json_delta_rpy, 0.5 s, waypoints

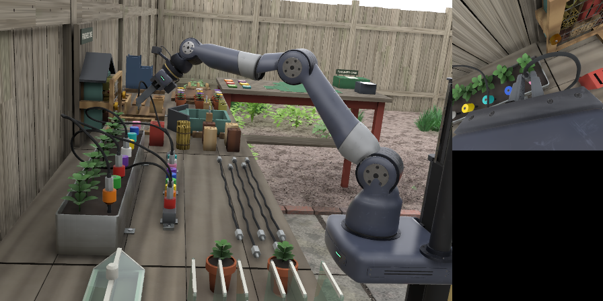R 730 -329 197, 69 -8 -71, -14 -99 -2, 15. Base. Camera 626 1259 472, -11 -96 -26, -99 9 7

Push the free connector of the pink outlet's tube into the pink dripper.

{"arm": {"position": {"x": 4.9, "y": -0.8, "z": -16.9}, "grip": 0.00}, "base": {"forward": 0.0, "left": -0.1, "turn_left": 0.0}}
